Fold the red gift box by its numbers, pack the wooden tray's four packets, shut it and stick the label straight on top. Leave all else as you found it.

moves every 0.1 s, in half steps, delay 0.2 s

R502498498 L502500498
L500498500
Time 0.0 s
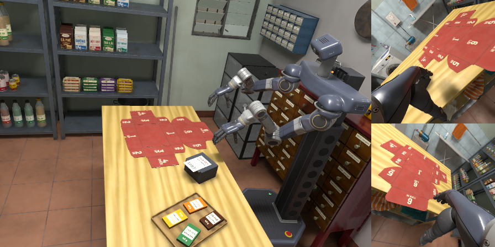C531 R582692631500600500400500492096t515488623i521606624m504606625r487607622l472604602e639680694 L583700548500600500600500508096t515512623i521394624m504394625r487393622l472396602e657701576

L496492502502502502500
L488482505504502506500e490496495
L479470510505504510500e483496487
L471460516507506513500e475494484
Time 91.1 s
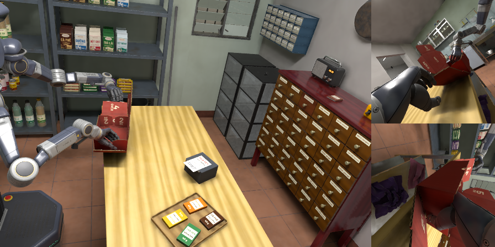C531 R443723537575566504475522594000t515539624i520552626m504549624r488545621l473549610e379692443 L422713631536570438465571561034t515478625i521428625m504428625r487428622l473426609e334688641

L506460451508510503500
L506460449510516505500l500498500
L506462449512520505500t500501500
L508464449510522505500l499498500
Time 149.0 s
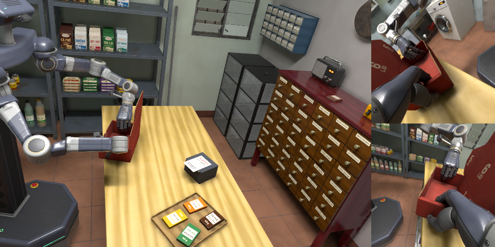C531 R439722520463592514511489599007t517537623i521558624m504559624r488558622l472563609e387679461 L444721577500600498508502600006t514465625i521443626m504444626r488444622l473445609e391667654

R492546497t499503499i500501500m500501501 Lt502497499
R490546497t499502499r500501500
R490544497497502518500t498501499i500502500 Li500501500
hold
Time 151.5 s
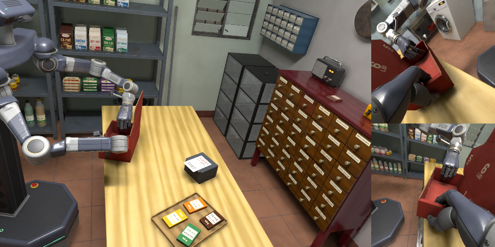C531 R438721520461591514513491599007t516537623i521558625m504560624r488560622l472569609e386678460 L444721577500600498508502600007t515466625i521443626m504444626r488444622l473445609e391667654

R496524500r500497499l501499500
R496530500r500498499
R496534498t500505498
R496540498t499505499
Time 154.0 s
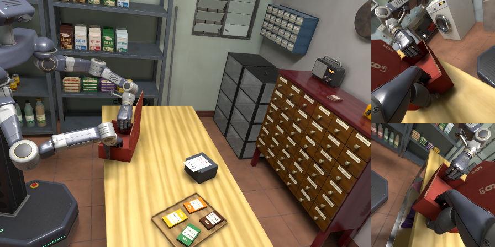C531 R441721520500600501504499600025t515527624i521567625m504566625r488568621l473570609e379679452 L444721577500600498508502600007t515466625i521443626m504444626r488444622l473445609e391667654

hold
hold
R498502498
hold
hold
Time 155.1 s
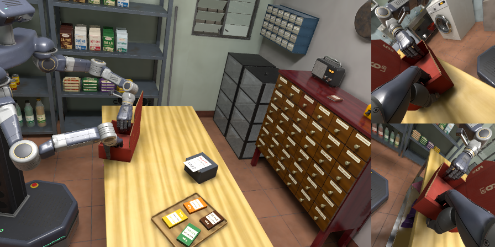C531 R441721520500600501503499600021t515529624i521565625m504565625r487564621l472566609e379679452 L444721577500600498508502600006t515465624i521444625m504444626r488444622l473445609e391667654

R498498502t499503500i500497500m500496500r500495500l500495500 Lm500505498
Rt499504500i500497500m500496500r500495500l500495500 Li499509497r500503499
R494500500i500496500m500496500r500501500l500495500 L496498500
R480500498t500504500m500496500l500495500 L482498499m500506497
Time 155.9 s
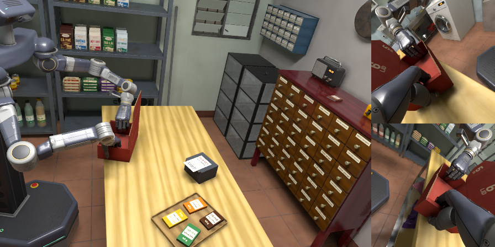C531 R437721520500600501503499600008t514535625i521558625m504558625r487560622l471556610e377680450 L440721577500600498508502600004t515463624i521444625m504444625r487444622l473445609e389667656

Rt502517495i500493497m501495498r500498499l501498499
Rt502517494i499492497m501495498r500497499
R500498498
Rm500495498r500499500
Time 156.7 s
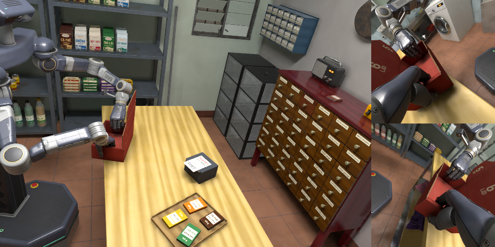C531 R432721519500600501503499600005t515538624i520557625m504557625r487558621l472557609e373681447 L435721577500600498507502600004t515463624i521444625m504444625r487444622l473444609e386667658

B515458540
B518452547
Lt501484494r501503499l499501500 B520446553
R500500500 B521442557
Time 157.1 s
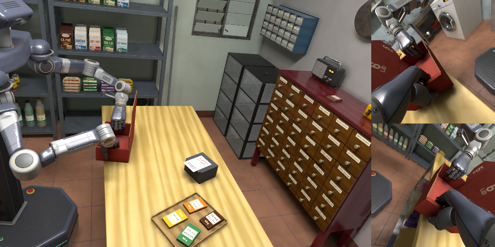C531 R439721516500600501493499600005t515538624i521557625m504557625r488558621l472557609e388681439 L436721573500600498498502600004t515463624i521444625m504444625r487444622l473444609e381667650

B523439559
B524438560
B523439561
B522441559
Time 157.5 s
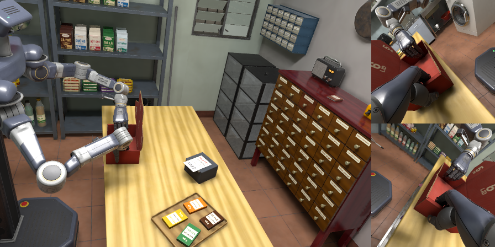C531 R453721513500600501476499597005t515538624i521557625m504557625r488558621l472557609e415681428 L440721569501600498481502598004t515463624i521444625m504444625r488444622l472445609e372667634

L496498502500498500500 B521444555
B519449549
L498500502 B516456543
B513463536
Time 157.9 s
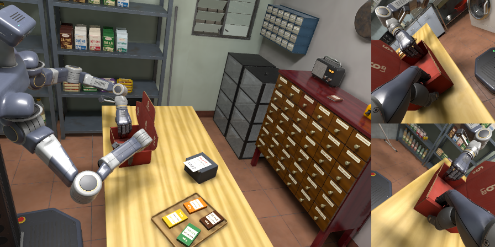C531 R466721512499600501461499592005t515537624i521557625m504557625r488558621l472557609e446681422 L445721565501600498465502594004t515463624i521444625m504444625r488444622l472445609e366667617

Lm501507496l501502500 B510472528
B506481519
B503491509
hold
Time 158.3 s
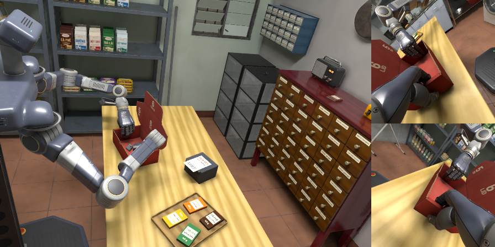C531 R476721512499600501450499586005t515538624i521557625m504557625r488558621l472557609e465681421 L449721562501600498453502588004t515463624i521444625m504444625r488444622l472445609e364667605

hold
Rt500515494m500494497r500499500
hold
hold
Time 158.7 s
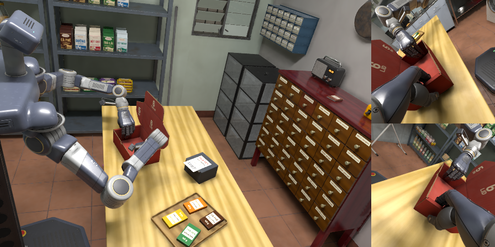C531 R478721513499600501447499585005t515538624i521557625m504557625r488558621l472557609e468681421 L449721562501600498451502587004t515464624i521444625m504444625r488445622l473445610e363667604

R500500498500500500500t500510497i500495499m500496499 Lt500489497i500506498m500504498r500502499
R500498500t500502500i500499500m500499500r500499500l500499500 Lt500497499i500501499m500501499r500501500l500501500
Rt500499500i500501500m500501500r500501500l500501500 Lt500501500i500499500m500499500r500499500l500499500
R500500500t500498500i500502500m500503500r500503500l500503500 Lt500502500i500498500m500498500r500497500l500498500
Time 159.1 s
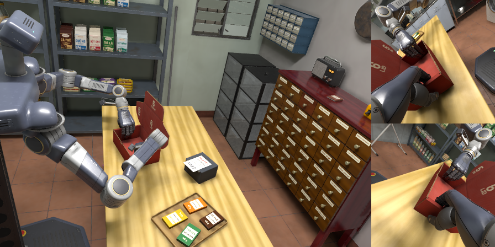C531 R478721513499600501447499585005t515537624i521557625m504557625r488558621l472557609e468681421 L449721562501600498451502587004t515464624i521444625m504444625r488445622l473445610e363667604

R500500500502500500500t500497500i500504500m500504500r500504500l500504500 L500498500500498500500t500503500i500497500m500497500r500496500l500497500
R500500502t500495500i500506500m500506500r500506500l500504500 Lt500505500i500495500m500494500r500493500l500491500
Rt500489500i500512500m500510500r500509500l500512500 Lt500513500i500487500m500487500r500486500l500484500
R500492500i500509500r500509500 L498494500500498500500t500520500i500481500m500481500r500482500l500478500
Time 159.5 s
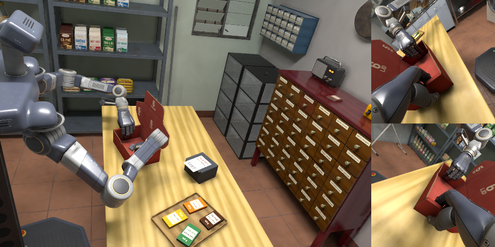C531 R478721513499600501447499585010t515535624i521560626m503560626r488560621l472559609e468681421 L449721563501600498451502587009t515466624i521441625m504442625r488442622l473443610e363667604

R500460500500508500500l501509500 L498464498500490500500t500525500i500477500m500479500r500478500l499474499
R498428500502516502500 L498432498500484500500t500521500i500479500m500479500r500483500l499479498
R500416494508516505500e507476483 L496418500494486496500r500486500l500488497e485466509
R507420489517512509500e498486476 L500422496489486493500m500492500r500492499l501495498e483474507
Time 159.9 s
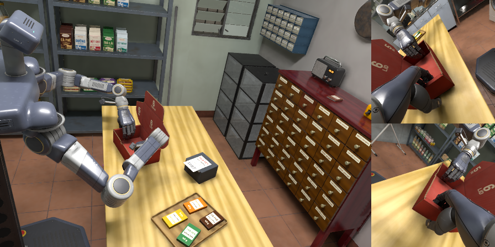C531 R479718514499600502449498586031t515525624i521570625m503570626r488570621l472571609e469680421 L449718563501600498448502585048t515485625i521422626m504422625r487422622l472419610e363666604

R527444480525512510500 L513444483494480494500r500495499
R544468469529512512500 L527470466498472500500
R555484462531510512500 L537486455502468504500r500499500l499498499
R557492459533510511500 L538496451504468506500e548456496
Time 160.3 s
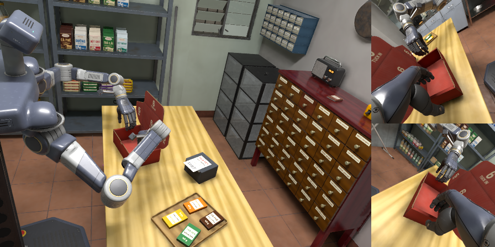C531 R481702512494599513459485590032t515524624i521571625m503570626r488571621l473572610e468678416 L450703561505600494437508577074t515498625i521409626m504408625r487409622l473409608e360659606

R557494459533510511500 L536500451507466508500
R555494462531510512500 L535504455506466506500
R556494470531512512500e488518501 L529522462504472504500
R559494479531514510500 L524546470502478504500
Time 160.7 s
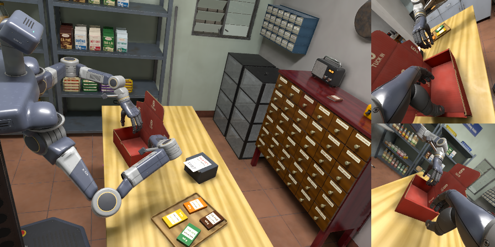C531 R494699504488592538469460586032t515524624i521571625m503570626r488571621l473572610e461686411 L459701552501600498420502560075t515499625i521409626m504408625r487407621l473410609e369650605

R564490497529516508500e499506508 L513570483502486502500e533516487
R563490515527516506500e513506533 L502582494e515532493
R556492530516510503500e526494546 L498574500500500500500e506540496
R539496543 L496560502e504534496
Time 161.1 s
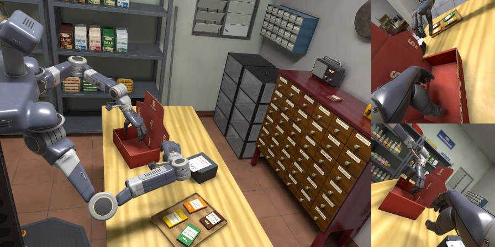C531 R505697500485581557480441578032t515524624i521571625m503570626r488571621l473572610e459689413 L464708545498600501411498546075t515498625i521409626m504408625r487407621l473410609e379648602

R504498550 L496548502
R471498546 L496538500
R455498520500504500500 L496522498
R451500492500508500500
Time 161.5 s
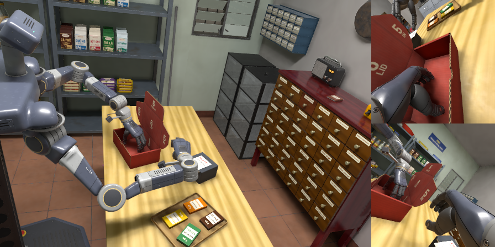C531 R517696508487574566486433573032t515524624i521571625m503570626r488571621l473572610e463688421 L464724545498600501411497545075t515498625i521409626m504408625r487407622l473410609e380656601

R451502484500510500500e457534461 L496520500i500499500m500498501
R449502486500510500500 Lm500497501
R446500496500514500500 Lt501499500m500496501
R444500504498520500500 Li501497500m500495501
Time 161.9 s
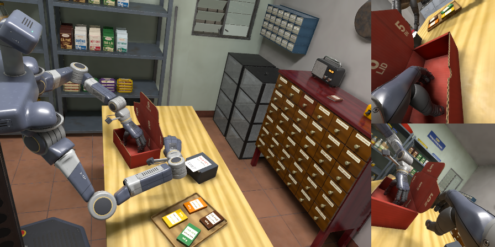C531 R506696510491574566490433573031t515524624i521570625m503570626r488571621l473572610e456695416 L465725545501600500411500545074t514499625i521410625m504411625r487407622l473410609e379657602

R445498514498526500500 Lt501498500
R446498524500528500500 Lm500494502
R452500532500530500500e448530496 L494520500i501497500
R459500539500532500500i500503500e458522501 Lt501498500i501496500m500494502
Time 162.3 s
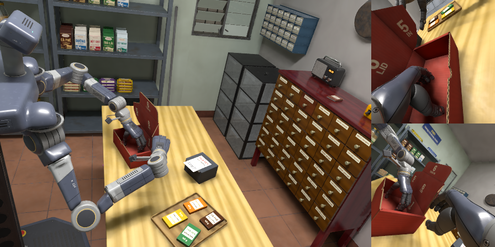C531 R495696511501575566501434575031t515524624i521569625m503570626r488571621l473572610e443703411 L465725545501600500411500545074t515499624i521410625m504410625r487407622l473410609e379657602

R467500545500532500500 Lm500493502
R471500544498528500500
R465500515492514503500i501503501 Li500499500
R456500481482502505500 L494516500t501497500i499502500m500492502
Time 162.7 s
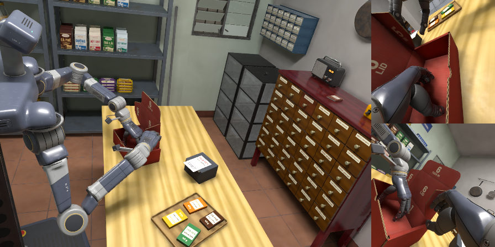C531 R486696518517574565519433572031t515524624i520569625m503570626r488571621l473572610e433709411 L465725545501600501411501545075t515499624i522407626m504410625r487407622l473410609e379657601

R455500465478496506500 L494490500t501497500
R457502465478496506500 L496466498m500492502
R472500478486498505500i500499500m501501500 L500464498t500501500i500501500m500497500e504472502
R487498491i500498500 Lm500504499e504484500
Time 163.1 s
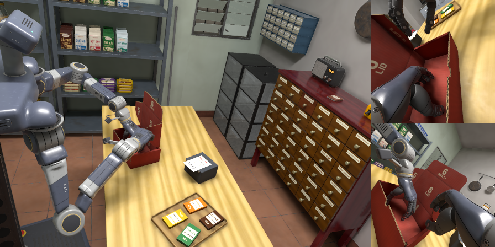C531 R479696518519580557525440576032t515524624i521572626m503570625r488571621l473572610e430711411 L464725545500600501411500545074t515497624i521407625m504409625r487407622l473410609e379657602

Lm500506499
hold
hold
hold
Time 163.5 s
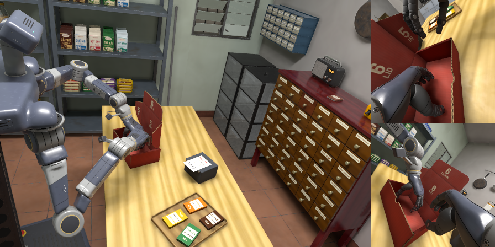C531 R474696514516585551525447581032t515524624i521571626m504571625r488571621l473572610e430710410 L464720545498600501411498545075t515498624i521408625m504406626r487407622l473410609e380653602

hold
R498498500
hold
R498500500
R498500500
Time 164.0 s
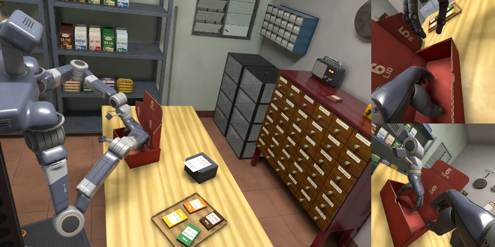C531 R474696514515585551525447581032t515524624i521570626m504571625r488571621l473572610e430710410 L464720545498600501411498545074t515498624i521408625m504408626r487407622l473410609e380653602

hold
R497500508494496500500t500492500i500508500m500508500r500508500l500509500 L498476500t500490500i500508500m500508500r500509500l499508500
R496502522484490501500t500483500i500516500m500516500r500513501l500517500 L498438500t500487500i500512500m500512500r500512500l499511500
R494504533476488504500t501479500i500520499m500517500r500520500l500519498 L496414506498500498500t500487500i500512500m500512500r500512500l500511500e488460507
R495504537474488504500m500514500 L491412517498502496500t500489500i500512500m500512500r500512500l500510500
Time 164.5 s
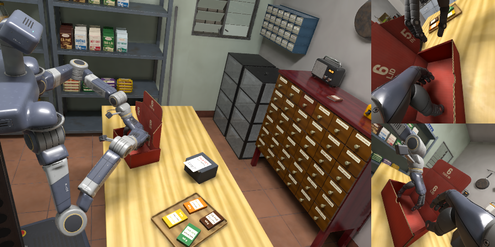C531 R474697515514587548524450583040t514520624i521574626m504575626r488575622l473577610e432709410 L464716545498600501411498545065t515493624i521412625m504412626r487412622l473414610e380652602

R493504539474488504500l500505498 L477432538493506490500t500494500r500507500l500502500
R493504537474488504500t500498500 L461464565488512481500t500493499i500504499m500502499r500506500l500503500e404534526
R491502537474488504500 L450484582484516475500t499500500i500503500m500503500l500502500e381568519
R491502539474488504500 L449488586484518475500t500498500i500503500m500504500r500503500l500503500e388590503
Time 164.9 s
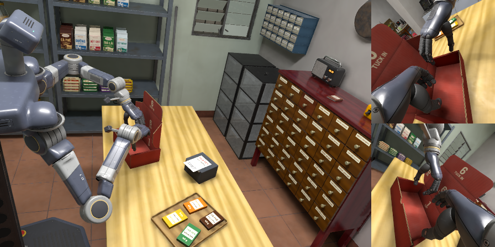C531 R473698523507595531516468593075t515502624i521591625m504592626r488592622l473592608e452698415 L461700551504600498413505548039t515481624i521426625m504426626r487425622l473424609e373647605

R493504539474488502500 L454492586484518475500t500498500i500502500m500501500r500502500e407588489
R495508535474488502500 L464496583482516475500t501483497i500508499m500504499e432584479
R494516533476488504500 L474498580480514475500t500498500i500501500m500502500e458580473
R494530531480490504500 L480502580480514475500t501491498i500506499m500505499e482568473
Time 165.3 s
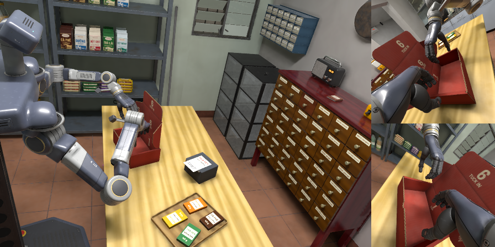C531 R471700531503599511508488599075t515502624i521592625m504592626r488592622l473591608e466686427 L452698570522596483422528557034t515477624i521429625m504428625r487429622l473427609e348663606

R496546520486494503500 L488502577480512473500t499507502i500497501m500500501e502554478
R499560508494496500500 L496500575480508473500m500499500e519538484
R500566498 L513496567482502475500e531528490
R500566496 L533492558482492477500t500503500e540522493
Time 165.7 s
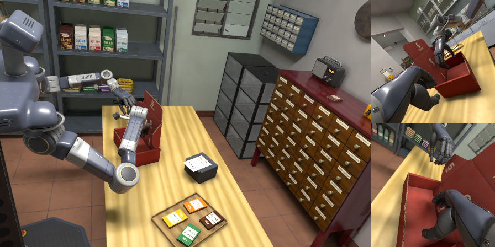C531 R470707536500600498502502600075t515502624i521592625m504592626r488592622l473591608e471681437 L449698587538586466436551557025t515472624i521432625m504431625r487429622l473427609e342679600

R498558496 L550492544485488483500e548510498
R500548498 L556496530e558492503
R500540498 L552498500e550488504
R500534496 L539498465e526500498
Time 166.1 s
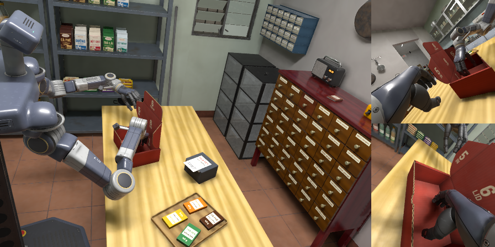C531 R470721536500600498501502600075t515502624i521592625m504592626r488592622l473591608e467688436 L457696599552574458442567546032t515477624i521430626m504430625r487429622l473427609e350683598

R498524496 L514498449502498500500e493514492
R498522494 L482500455502494500500e463522491
L463502465500492500500e445526486
Rm499501501 L461500465500490500500e440526483
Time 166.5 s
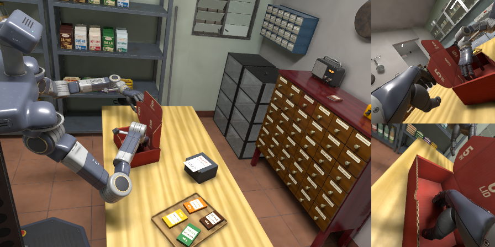C531 R470725536501600500501500600075t515502624i521592625m504592624r488592622l473591608e465690435 L463696592552575459442567546032t515477624i521430626m504430625r487429622l473427609e355683598

Ri499500501 L469500458500486500500e440526479
Rm499501502 L474500450500482500500e442524474
L482498443500478500500i501499499e446520474
Ri500501500 L491498440500474500500e450514478
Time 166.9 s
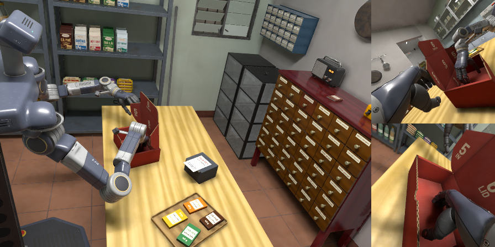C531 R470725536501600500501500600075t514502624i521591625m504591624r488592622l473591608e465691435 L456696585556575464437567540031t515477624i521431626m504430625r487429622l473427609e342689594

Rm500502501 L502500442500470500500i501497500e459500487
Rm500502502 L512500445500468500500
Rt501500500 L518502452500472502500i501496501e490460525
Ri500502500m500503502 L519500464500478500500e504456532
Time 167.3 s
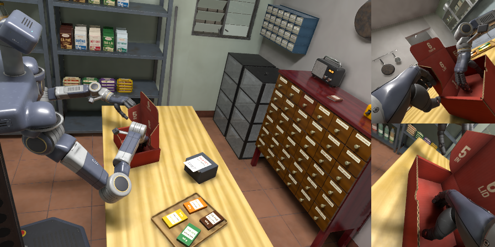C531 R470725536501600501501499600075t514502624i521591626m504591625r488592622l473591608e465691435 L455696573563575477430567525031t515477624i521431625m504430625r487429622l473427609e331692590

L518500469500486500500e513482517
L518498473500486500500e519522492
Rt501500501 L500498476502488504500e509530483
Ri500499500 L470498476503496514500i500498501e487506493
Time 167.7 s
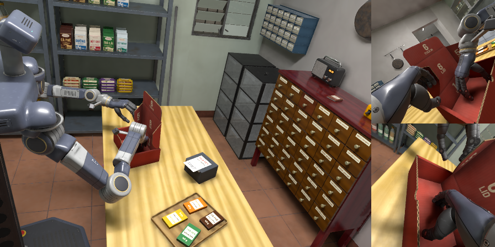C531 R470725536501600501501499600076t515501624i521593626m504591625r488592622l473592608e465691435 L458696566565575487427566515032t515477624i521430625m504430625r487429622l473427609e331685594

R498504494m500504502 L450500476504502522500e476484504
R498474494t501500500 L446500476504504524500e477474508
R498464498t500502500i500499500m500499500 L460500481503504518500i499501499
R498476498t500508500i500496500m500495498 L481498489i499502499
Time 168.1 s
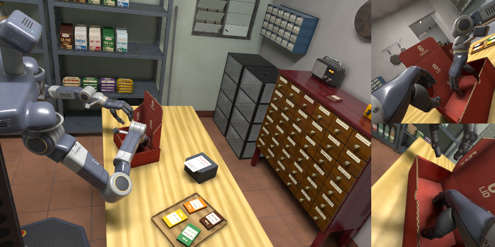C531 R470725536501600499501501600076t515502625i521592626m504593626r488592622l473592608e465690435 L451696561557582490420558514033t515477624i522427626m504430625r487429622l473427609e329687592

R498492498t500516500i500492501m500493499
Rt499500500i500499500m500500499 L498500498i500501500
Rt499493499i500504499m500502500
Ri500505499
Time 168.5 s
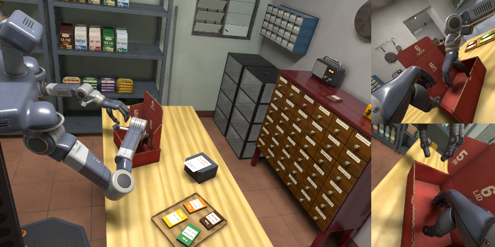C531 R470720536500600498501502600061t516512625i521587626m504589625r488592622l473592608e467688436 L447696559552585490417553516032t515477624i521429625m504430625r487429622l473427609e327685593

hold
hold
R500496498 L498494498
R500484498e504480500 L498484498e502484502
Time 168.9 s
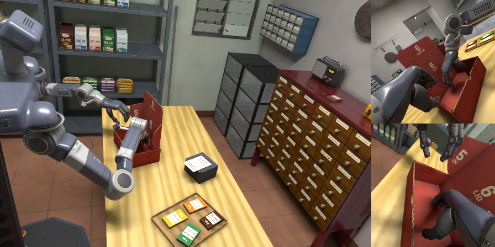C531 R470720536500600498501502600074t514502624i521591625m504591625r488592622l473592608e467688436 L447696559552585490417553516032t515477624i521430625m504430625r487429622l473427609e327684593

R498468498e504462500 L500468498e502468502
R498454498e502454502 L500454498e504456504
R498448498e502456502 L498448498e504454504
R498452498e502458502 L498452498e504456504
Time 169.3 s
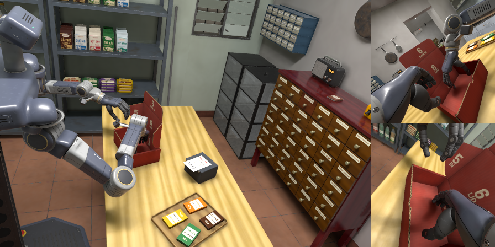C531 R470715536500600498501502600074t514502624i521591625m504591625r488592622l473592608e468683436 L447691559552585490417553516032t515477624i521430625m504430625r487429622l473427609e327681593

R498460498e500462502 L500460498e502460502
R498462498e500462502 L500462498e502462500
R500462498e500460502 L498460498e502462500
R500462498e500462502 L498462498e502462500
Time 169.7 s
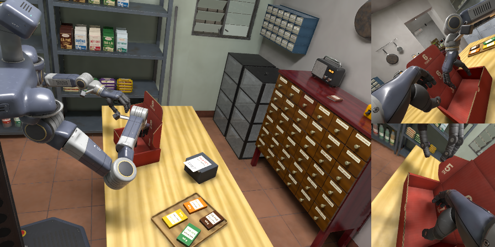C531 R470705536500600498501502600074t514502624i521591625m504591625r488592622l473592608e468674436 L447681559552585490417553515032t515477624i521430625m504430625r487429622l473427609e327671594

R498468498e498464500 L498468498e500464498
R498480498e496472500 L498480498e500472496
Le500488498
hold
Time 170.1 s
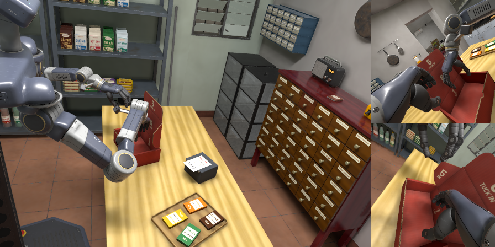C531 R470698536500600498501502600074t514502624i521591625m504591625r488592622l473592608e468666436 L447674559552585490417553516032t515477624i521430625m504430625r487429622l473427609e327663594

L500500498
hold
hold
R486496479508514499500t501503500i500498500m500499500r500496500l500497501 L481500510493494511500t500506500i500494500m500493500r500494500l500494500
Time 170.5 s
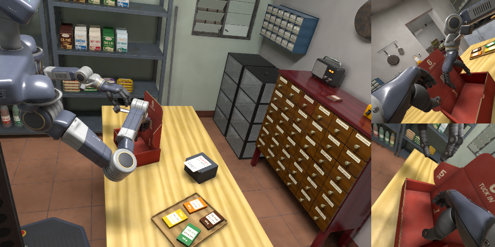C531 R470698536500600498501502600074t514502624i521591625m504591625r488592622l473592608e467664436 L447674559552585490417553516032t515477624i521430625m504430625r487429622l473427609e327662593

R475496458514528499500t501511500i500494500m500497500 L462504523484488521500
R472494448516534497500t501504500i500498500m500499500 L456504527480486524500r500495500
R478494446514534497500t500511500i500494500m500496500l499501500 L458506529478486524500i500498500
R490498445510534497500t500497500i500500501m500498500 L463510535476486522500t500501500
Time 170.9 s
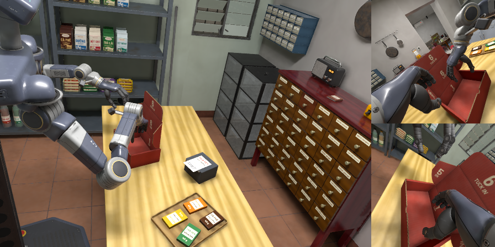C531 R467697531501600505515495599066t515508624i521588625m504590625r488589622l473588609e463669429 L442675563544589486411545506042t515482624i521425625m504424625r487424622l473422609e324659593

R502500442506534500500 L467512539475486520500
R511498439504536500500i500502500 L469514545473488516500
R515500437502536500500e449520464 L471514546471488514500
R521500436500536500500 L473516546469488512500
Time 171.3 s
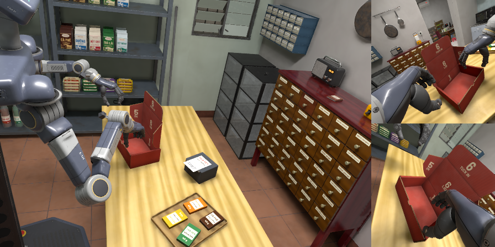C531 R466697518505599512540487591065t515508624i521587626m504588625r488588622l472590609e450679418 L434677570532591473405530490044t515483624i521424625m504423625r487423622l473421609e317654593

R529500438498536500500 L477516546469488510500
R533502439496536502500 L488516547469488510500e502506498
R538502441496536502500 L504516550469490508500e517502509
R540502441496536502500 L534516550468490506500
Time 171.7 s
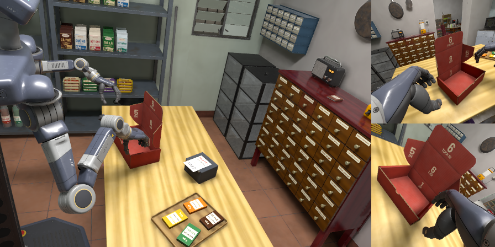C531 R472697505508599510564487576066t515506624i521587625m504588625r488588622l472590609e439683411 L428680580528584454405518475044t515483624i521424625m504423625r487423622l473421609e313655589

R538502441496536502500 L562514547468490504500
R538502443496536504500 L578514548468490504500
R536502447498536504500 L578514544470492502500e585508530
R534502451498536502500 L548508526482494501500e553502516
